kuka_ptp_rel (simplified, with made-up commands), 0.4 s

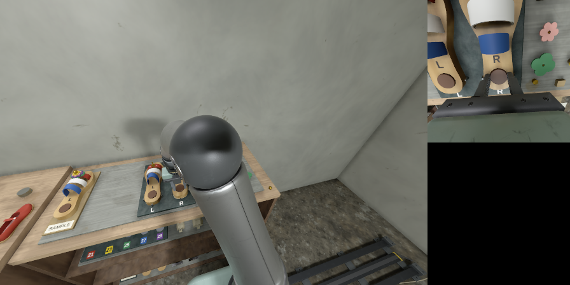R joints -44 20 -23 113 10 48 15, 450 187 59, 0 0 -100, 1 -100 0, 38. Torso joints 463. Base. Camera 17 129 624, 77 -19 -60, -24 -97 0

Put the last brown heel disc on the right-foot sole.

PTP_REL {A1 0.07, A2 0.00, A3 0.12, A4 -0.01, A5 -0.04, A6 -0.04, A7 -0.42}
GRIP(52.8)
